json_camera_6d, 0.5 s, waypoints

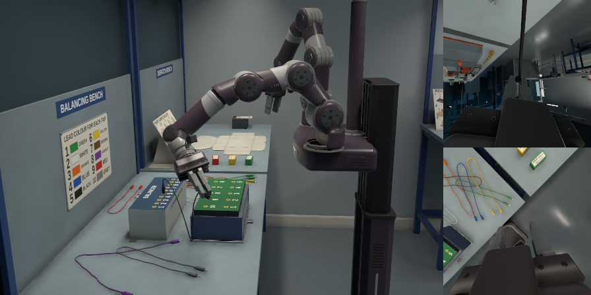R 230 -173 2190, -17 90 40, 67 -19 72, 50. L -48 127 1368, 44 72 -53, 90 -32 30, 10. Base. Camera 696, -2 -97 -24
{"right": {"position": [0.230, -0.173, 2.190], "rotation": [-0.724, -0.388, 0.571, 0.668, -0.188, 0.720], "gripper": 0.050}, "left": {"position": [-0.048, 0.127, 1.368], "rotation": [-0.043, 0.610, 0.791, 0.899, -0.321, 0.297], "gripper": 0.010}, "base": [0.000, 0.000, 0.000]}

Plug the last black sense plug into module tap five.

{"right": {"position": [0.230, -0.173, 2.190], "rotation": [-0.724, -0.388, 0.571, 0.668, -0.187, 0.720], "gripper": 0.050}, "left": {"position": [-0.128, 0.104, 1.481], "rotation": [0.608, 0.320, 0.727, 0.758, -0.507, -0.411], "gripper": 0.000}, "base": [0.000, 0.000, 0.000]}
